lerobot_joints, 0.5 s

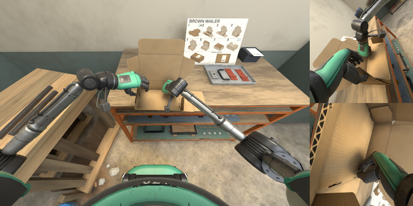R joints 39 25 -48 101 9 -74 -18, 557 -113 17, 37 -54 -75, 62 75 -23, 0, tips 13 34 124, 20 47 123, 5 50 123, -12 50 120, -28 51 109. L joints 30 46 -30 123 66 -54 -32, 470 71 129, 36 -20 -91, -28 91 -31, 45, tips 14 -16 124, 21 -77 125, 4 -76 126, -13 -77 122, -27 -79 109. Torso joints 233. Base. Head 0 46. Camera 135 1 495, 59 0 -81, 0 -100 0
{"right_j1.pos": 38.5, "right_j2.pos": 25.3, "right_j3.pos": -47.7, "right_j4.pos": 101.2, "right_j5.pos": 8.7, "right_j6.pos": -74.1, "right_j7.pos": -17.8, "right_grip.pos": 0, "right_thumb_x.pos": 13.5, "right_thumb_y.pos": 34.5, "right_thumb_z.pos": 124.2, "right_index_x.pos": 19.6, "right_index_y.pos": 46.6, "right_index_z.pos": 122.7, "right_middle_x.pos": 4.7, "right_middle_y.pos": 49.9, "right_middle_z.pos": 122.6, "right_ring_x.pos": -12.5, "right_ring_y.pos": 50.1, "right_ring_z.pos": 120.4, "right_little_x.pos": -27.8, "right_little_y.pos": 50.8, "right_little_z.pos": 108.8, "left_j1.pos": 30.2, "left_j2.pos": 46.1, "left_j3.pos": -30.2, "left_j4.pos": 122.6, "left_j5.pos": 66.2, "left_j6.pos": -53.7, "left_j7.pos": -31.5, "left_grip.pos": 47, "left_thumb_x.pos": 13.9, "left_thumb_y.pos": -16.2, "left_thumb_z.pos": 124.5, "left_index_x.pos": 21.2, "left_index_y.pos": -76.6, "left_index_z.pos": 125.4, "left_middle_x.pos": 4.0, "left_middle_y.pos": -76.4, "left_middle_z.pos": 125.7, "left_ring_x.pos": -12.6, "left_ring_y.pos": -77.2, "left_ring_z.pos": 121.6, "left_little_x.pos": -27.4, "left_little_y.pos": -78.9, "left_little_z.pos": 109.1, "t1.pos": 233.0, "forward.pos": 0.0, "left.pos": 0.0, "turn_left.pos": 0.0, "pan.pos": 0.0, "tilt.pos": 46.0}

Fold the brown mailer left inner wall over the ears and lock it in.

{"right_j1.pos": 38.1, "right_j2.pos": 25.4, "right_j3.pos": -47.9, "right_j4.pos": 99.5, "right_j5.pos": 9.3, "right_j6.pos": -72.8, "right_j7.pos": -18.0, "right_grip.pos": 0, "right_thumb_x.pos": 17.2, "right_thumb_y.pos": 53.8, "right_thumb_z.pos": 117.0, "right_index_x.pos": 20.6, "right_index_y.pos": 43.9, "right_index_z.pos": 121.1, "right_middle_x.pos": 4.1, "right_middle_y.pos": 49.5, "right_middle_z.pos": 122.7, "right_ring_x.pos": -12.5, "right_ring_y.pos": 50.0, "right_ring_z.pos": 120.3, "right_little_x.pos": -28.0, "right_little_y.pos": 50.7, "right_little_z.pos": 108.8, "left_j1.pos": 30.7, "left_j2.pos": 45.5, "left_j3.pos": -30.6, "left_j4.pos": 122.1, "left_j5.pos": 65.6, "left_j6.pos": -54.0, "left_j7.pos": -31.6, "left_grip.pos": 43, "left_thumb_x.pos": 14.7, "left_thumb_y.pos": -20.3, "left_thumb_z.pos": 124.6, "left_index_x.pos": 21.2, "left_index_y.pos": -76.8, "left_index_z.pos": 125.4, "left_middle_x.pos": 4.0, "left_middle_y.pos": -76.6, "left_middle_z.pos": 125.8, "left_ring_x.pos": -12.6, "left_ring_y.pos": -77.7, "left_ring_z.pos": 121.6, "left_little_x.pos": -27.5, "left_little_y.pos": -78.9, "left_little_z.pos": 109.1, "t1.pos": 232.2, "forward.pos": 0.0, "left.pos": 0.0, "turn_left.pos": 0.0, "pan.pos": 0.1, "tilt.pos": 46.0}
